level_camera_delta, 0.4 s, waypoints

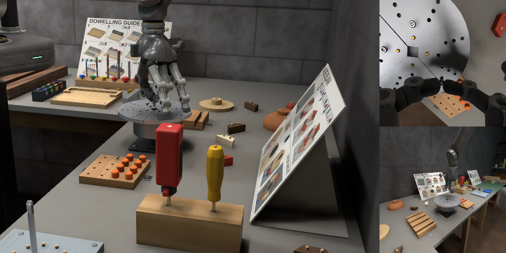R -85 322 1138, 3 100 -3, 61 -4 -79, 3, tips 0 -16 158, 30 100 174, 0 11 160, -30 100 174. Camera 478, 1 33 95, 100 -3 0

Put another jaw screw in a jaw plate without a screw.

R522516524501500500497t500507496i500495502m500492495r500494502
